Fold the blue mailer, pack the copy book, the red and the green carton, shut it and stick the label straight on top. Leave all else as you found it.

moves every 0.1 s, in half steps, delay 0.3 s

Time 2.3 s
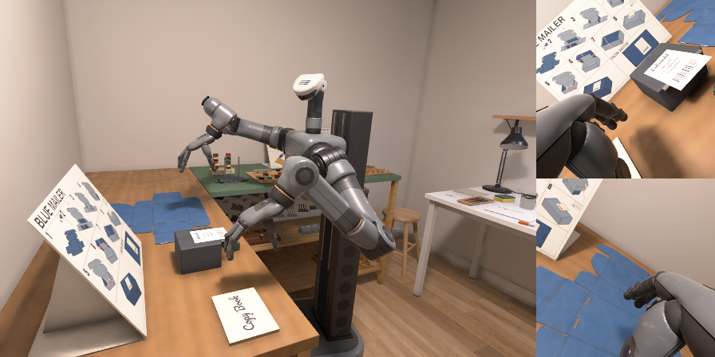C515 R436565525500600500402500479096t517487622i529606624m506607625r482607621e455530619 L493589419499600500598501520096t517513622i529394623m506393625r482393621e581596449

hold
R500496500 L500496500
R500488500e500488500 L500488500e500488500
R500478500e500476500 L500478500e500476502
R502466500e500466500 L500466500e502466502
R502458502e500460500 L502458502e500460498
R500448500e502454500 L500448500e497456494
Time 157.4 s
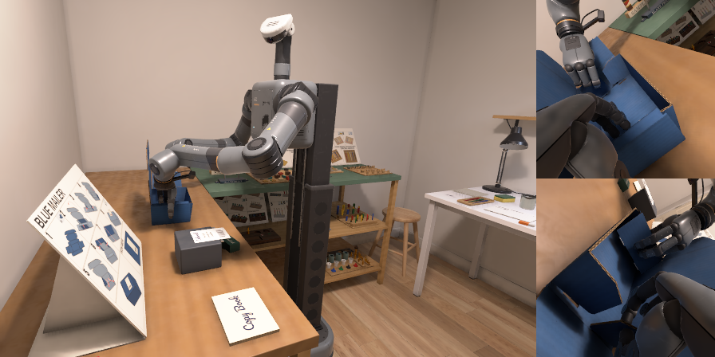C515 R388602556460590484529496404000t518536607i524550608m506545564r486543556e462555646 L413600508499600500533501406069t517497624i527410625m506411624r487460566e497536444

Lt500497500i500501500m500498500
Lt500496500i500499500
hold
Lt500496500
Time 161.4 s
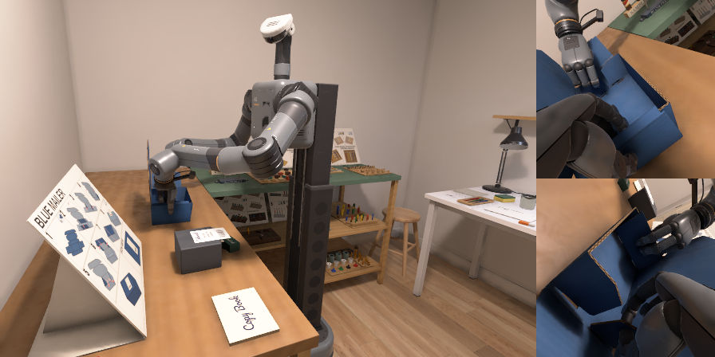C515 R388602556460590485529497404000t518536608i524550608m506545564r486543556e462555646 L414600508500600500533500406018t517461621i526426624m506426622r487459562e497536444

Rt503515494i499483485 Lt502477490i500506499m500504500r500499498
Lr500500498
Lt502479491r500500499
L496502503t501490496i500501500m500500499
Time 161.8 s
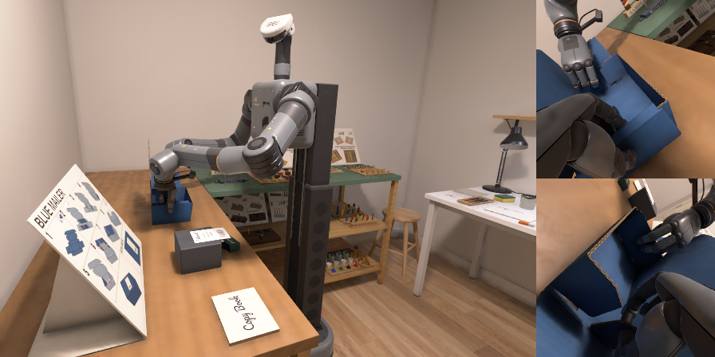C515 R388602556460590485529497404000t518536608i524550608m506545564r486543556e462555646 L414600507500600499533500406010t517457621i526431623m506431622r486456560e497536444

L496500503t500501500i500499500m500499500r500501500
L496498503t500502500i500498500m500498500
Lt500502499i500498500m500497500
L498498500t500501499i500498500m500497500
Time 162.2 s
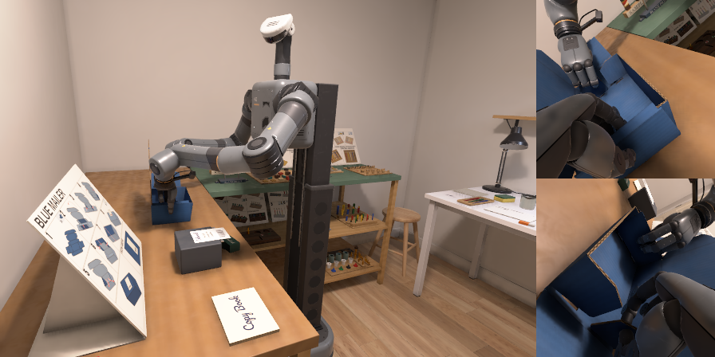C515 R388602556460590485529497404000t518536608i524550608m506545564r486543556e462555646 L414600507500600500533500405009t517457622i526432623m506432622r486456559e497536443

L500496498t500502499i500497500m500496500
Lt500517501i501489501m500490502r500501503
L500496498t500530501i502481501m500483502r500502505
Lt500531501i502476499m500476501r500502505
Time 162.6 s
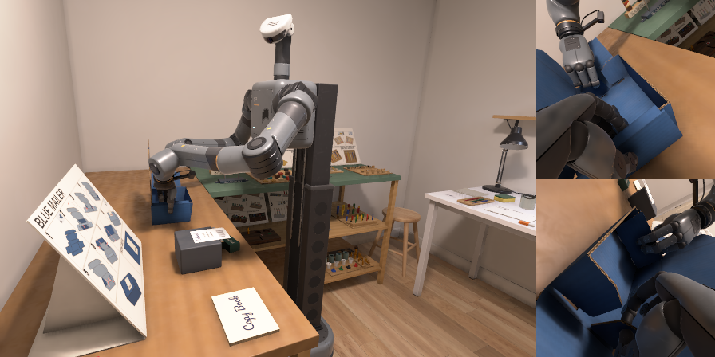C515 R388602556460590485529496404000t518536608i524550608m506545564r486543556e462555646 L414599508500600500533500406017t517462622i526428623m506428622r486457560e497536444

L500498498t500521501i502479499m500476500r500502504
L500498498i501492500m500481499
L500496498i500502501m500489499
Li499507501m500502500r500500501
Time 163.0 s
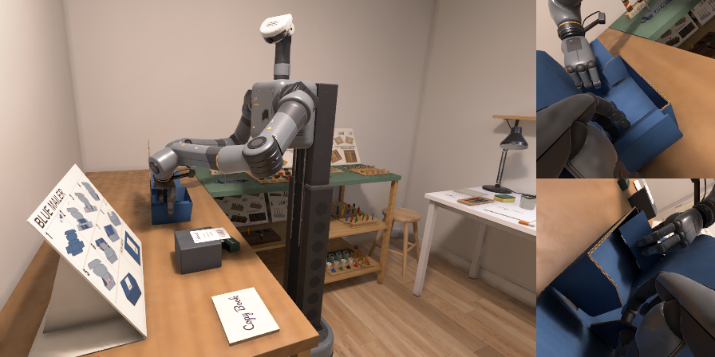C515 R388602556460590485529496404000t518536608i524550608m506545564r486543556e462555646 L414598507500600500533500406068t517490623i528405624m506406624r487459564e497536443

L502498498i499506501m500510501
L502498498i499505500m500512501
Li500505501m500510501
Lm500507500
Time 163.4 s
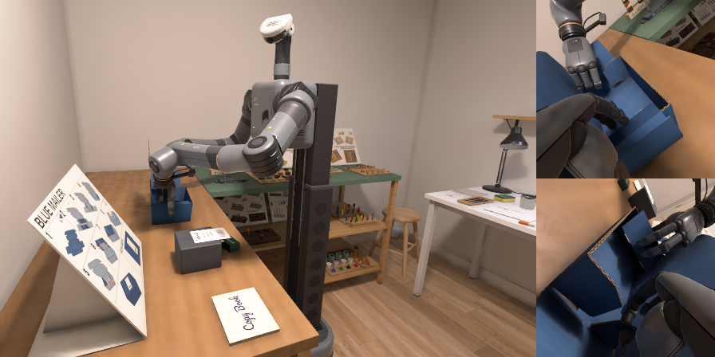C515 R388602556460590485529496404000t518536608i524550608m506545564r486543556e462555646 L414598507500600501533500406081t517496624i528402624m506395624r487460566e497535443

Lm500505500
Lm500505500
Li500502500
Lm500504500
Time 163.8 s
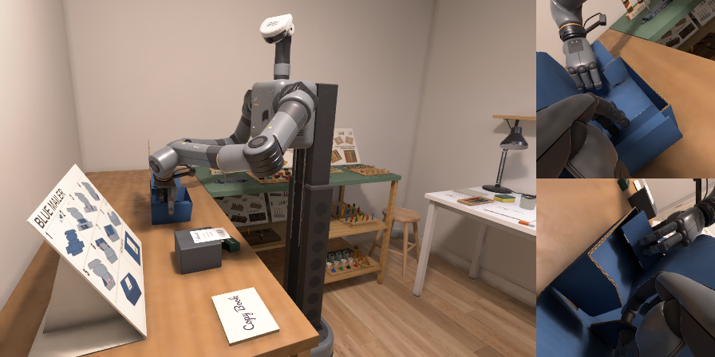C515 R388602556460590485529496404000t518536608i524550608m506545564r486543556e462555646 L414597507500600501533501406074t517496624i528405625m506406624r487460567e497535443

hold
hold
L503500492t500508500i501492500m500495500
L506500483i501491500m500493501
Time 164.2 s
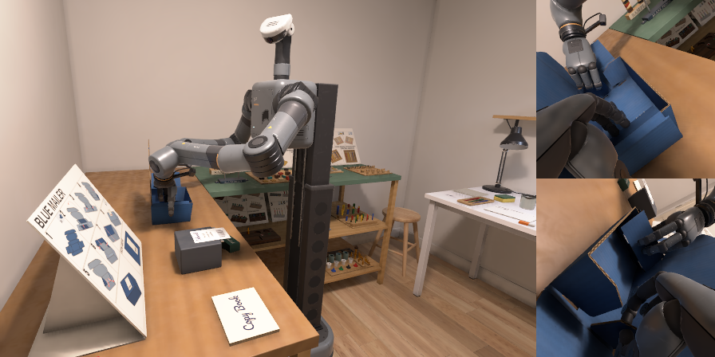C515 R388602556460590485529496404000t518536608i524550608m506545564r486543556e462555646 L414597507500600501533500406072t517496624i528407625m506408625r487460567e497535443

L505502479i501492499m500493500
Rt503516493 L505506481i500498500m500496500
L504510485i500502500
L503514490i500499500m500501500
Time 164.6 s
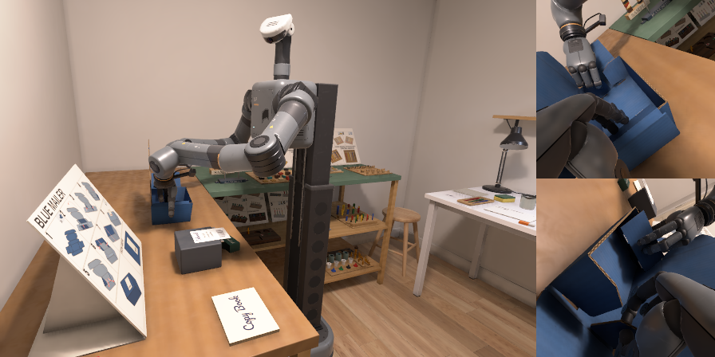C515 R388602556460590484529496404000t518536608i524550608m506545564r486543556e462555646 L415597505500600501533501406087t517503624i529398625m506401625r487460567e498535442

L501516494i500503500m500503500
L501520496i500504501m500504501
L500522502m500505501
L499522506i500504501m500505501
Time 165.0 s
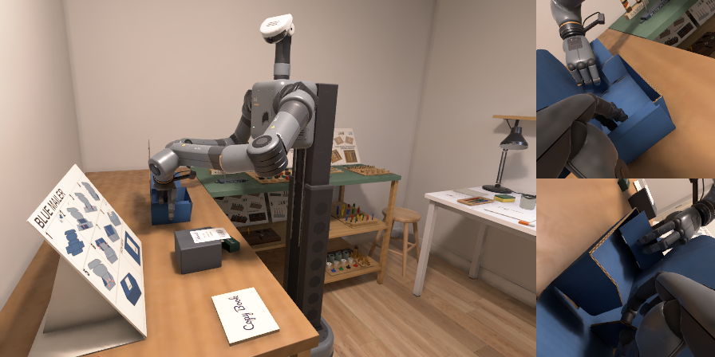C515 R388602556460590484529496404000t517536608i524550608m506545564r486543556e462555646 L415598503499600501533501406092t517504624i529396624m506397624r487460567e500535441

L497522510i500504501m500505500
L496520513i500502501
L496516513i500500499m500501500r500500502
L496516513i500501500m500499500
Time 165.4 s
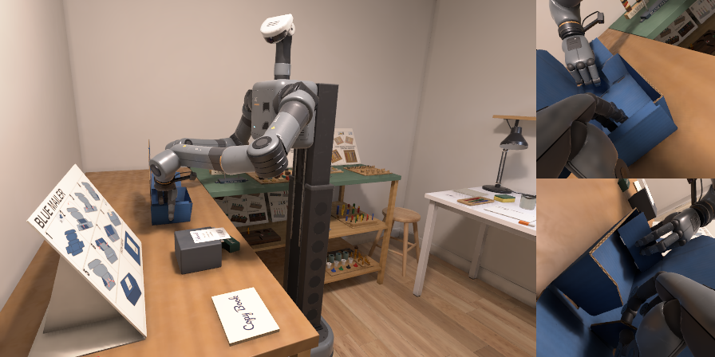C515 R388602556460590484529496404000t517536608i524550608m506545564r486543556e462555646 L415599504498600501533501406087t517504624i528400625m506401625r487460565e500535442

L496516515r500500503
L496516515i500501500
Ri499484486 L496516515
L498516512r500499504
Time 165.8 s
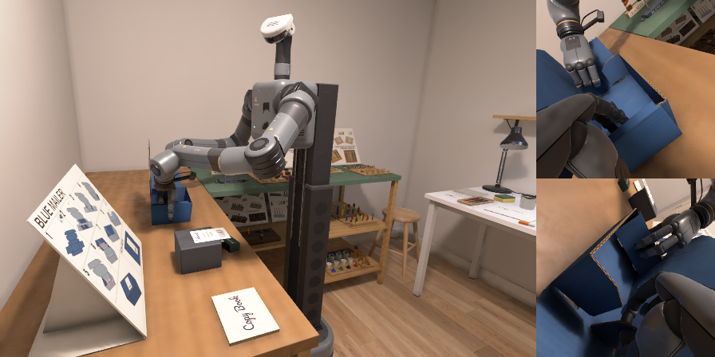C515 R388602556460590484529496404000t517536608i524550608m506545564r486543556e462555646 L414600507498600501533501406086t517504624i528401625m506402625r487460565e498536443

L499514510
Lr500499505
hold
hold
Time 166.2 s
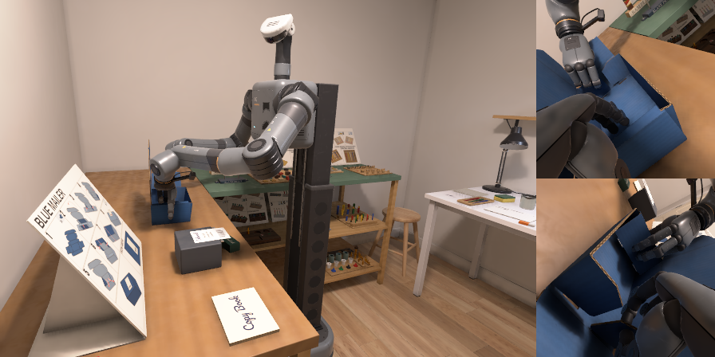C515 R388602556460590484529496404000t517536608i524550608m506545564r486543556e462555646 L413600509498600500534501406086t517504624i528402625m506402625r487461565e496537444

L502510500t500496500i500504500m500505500r500499503
L504508497r500499502
L503506495i500504500
L503504495t500497500i500504500m500505500r500500501
L503502495t500497500i500504500m500505500
L503500495t500497500i500504500m500505500
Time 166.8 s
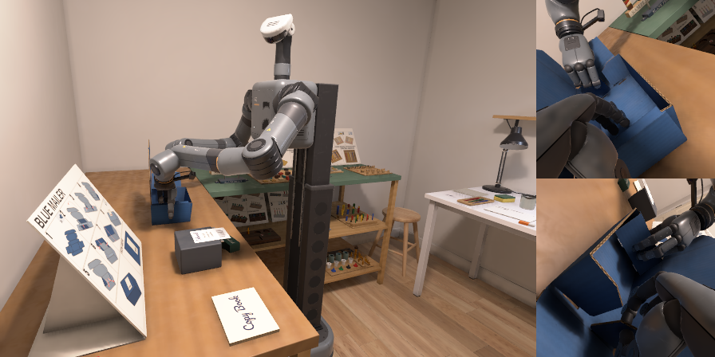C515 R388602556460590484529496404000t517536608i524550608m506545564r486543556e462555646 L413600509498600500533501406079t517501624i528406625m506405625r487460566e496537444

Lt500497500i500504500m500505500
Lt500497500i500504500m500505500
Lt500497500i500505500m500500499
Lt500497500i500505500m500498500
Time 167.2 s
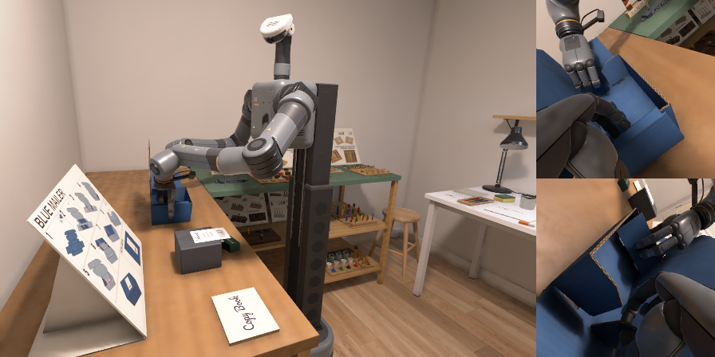C515 R388602556460590485529496404000t517536608i524550608m506545564r486543556e462555646 L414600508500600500533500406071t517498624i528410625m506410625r487460566e497537444

Lt500497500i500500499m500498500
Lt500497500i500499500
Lt500497500
Lt500497500
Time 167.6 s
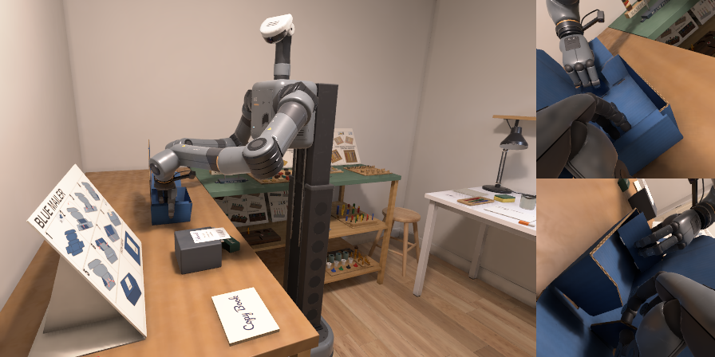C515 R388602556460590484529496404000t517536608i524550608m506545564r486543556e462555646 L414600508500600500533500406065t517495624i527414625m506412624r487460566e497537444

Lt499497500
Lt499497500
Lt500497500
hold
Lt500497500
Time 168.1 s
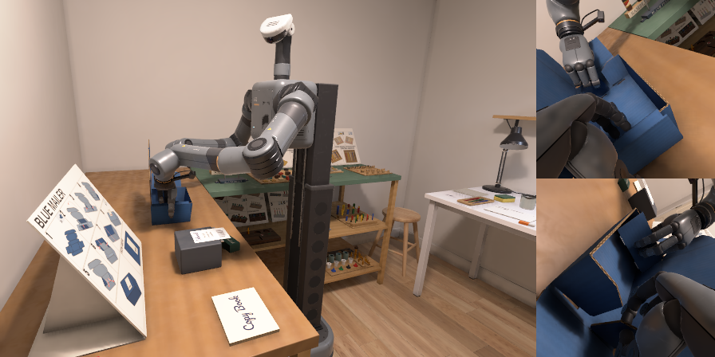C515 R388602556460590484529496404000t517536608i524550608m506545564r486543556e462555646 L414600508500600500533500406061t517490624i527413625m506412625r487460566e497537444

hold
Lt500497500
Lt500497500
hold
Lt500498500
Lt500497500
Rt504516492i499484487
hold
Lt500497500
hold
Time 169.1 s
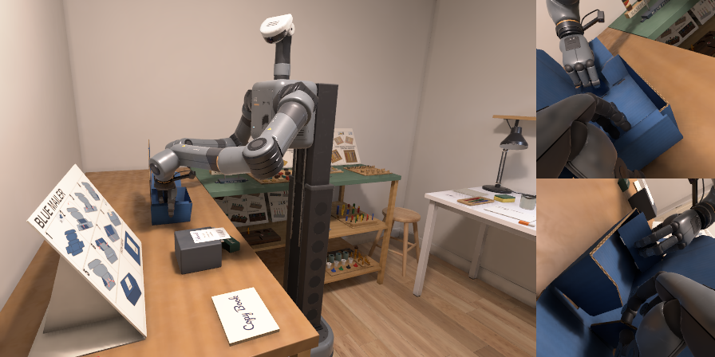C515 R388602556460590484529496404000t517536608i524550608m506545564r486543556e462555646 L414600508500600500533500406054t517482624i527413625m506412625r487460566e497537444

hold
Lt500497500
hold
Lt500497500
Lt500497500
Lt500496500
hold
Lt500496500
Lt500496500
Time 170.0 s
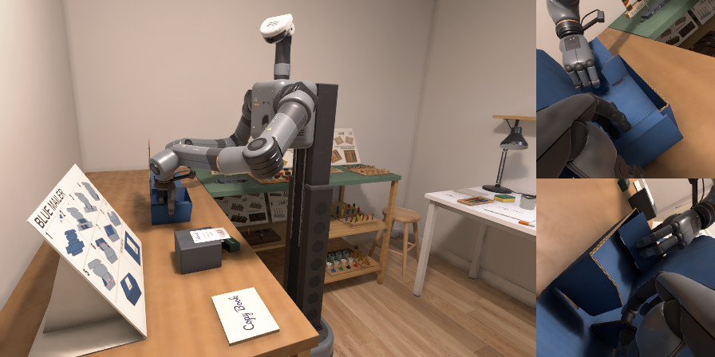C515 R388602556460590484529496404000t517536608i524550608m506545564r486543556e462555646 L414600508500600500533500406048t517477624i527413625m506412625r487460566e497537444

hold
Lt500497500
Lt500496500
hold
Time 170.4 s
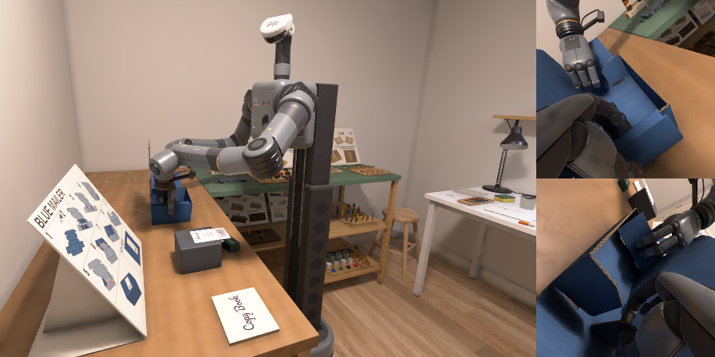C515 R388602556460590484529496404000t517536608i524550608m506545564r486543556e462555646 L414600508500600500533500406044t517472624i527413625m506412625r487460566e497537444

Lt500496500
Lt500496500
hold
Lt500497498i500503500m500503500
